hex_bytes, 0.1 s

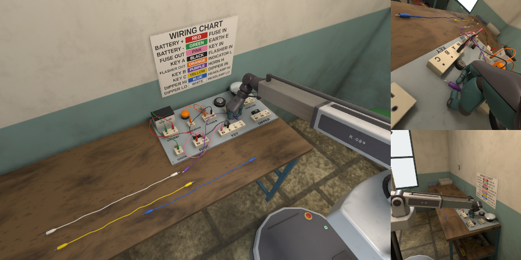R 205 831 790, 6 100 -3, -82 3 -57, 4, tips 17 31 104, 18 63 104, 6 36 87, -8 32 78, -18 32 70. Base. Camera 841, -2 76 65, 100 3 0

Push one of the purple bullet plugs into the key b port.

800800800800800800F52800800800800800800800800800800800800800800800800800800
